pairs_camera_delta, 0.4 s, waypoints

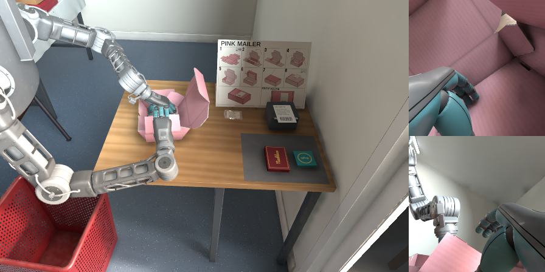R -172 -59 1108, -14 -34 93, -3 -94 -35, 80, tips 15 1 125, 21 95 125, 4 96 125, -12 96 121. L -186 -75 1282, -1 72 70, -99 8 -10, 70, tips 11 -2 124, 21 -88 125, 4 -87 125, -12 -89 122. Base. Camera 861, 2 -72 -70

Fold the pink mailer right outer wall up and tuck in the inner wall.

R: position x=-1 y=+19 z=+0 rotation rx=-5.7 ry=+0.2 rz=-0.4 grip=+1 thumb thumb_x=+0 thumb_y=+0 thumb_z=+0 index index_x=+0 index_y=+0 index_z=+0 middle middle_x=+0 middle_y=+0 middle_z=+0 ring ring_x=+0 ring_y=+0 ring_z=+0 | L: position x=-7 y=+12 z=+12 rotation rx=+0.0 ry=-0.2 rz=-0.3 grip=-4 thumb thumb_x=+5 thumb_y=-4 thumb_z=+1 index index_x=+1 index_y=+1 index_z=+0 middle middle_x=+0 middle_y=-1 middle_z=+1 ring ring_x=+0 ring_y=+0 ring_z=+0 | base forward=+0 left=+0 turn_left=+0.0
